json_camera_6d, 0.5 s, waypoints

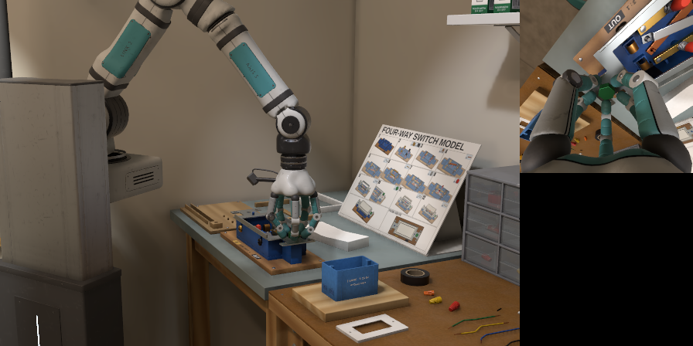R 78 134 1545, 1 98 20, 94 -8 32, 35, tips 0 -26 147, 24 -8 146, 15 21 147, -15 20 146, -24 -8 147. Base. Camera 521, -1 -98 -20
{"arm": {"position": [0.078, 0.134, 1.545], "rotation": [-0.328, -0.188, 0.926, 0.945, -0.076, 0.319], "gripper": 0.035, "thumb": [0.000, -0.026, 0.147], "index": [0.024, -0.008, 0.146], "middle": [0.015, 0.021, 0.147], "ring": [-0.015, 0.020, 0.146], "little": [-0.024, -0.008, 0.147]}, "base": [0.000, 0.000, 0.000]}

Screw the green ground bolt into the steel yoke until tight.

{"arm": {"position": [0.077, 0.134, 1.545], "rotation": [-0.976, -0.040, 0.212, 0.216, -0.204, 0.955], "gripper": 0.034, "thumb": [0.000, -0.026, 0.147], "index": [0.024, -0.009, 0.146], "middle": [0.015, 0.020, 0.147], "ring": [-0.014, 0.020, 0.146], "little": [-0.024, -0.008, 0.147]}, "base": [0.000, 0.000, 0.000]}
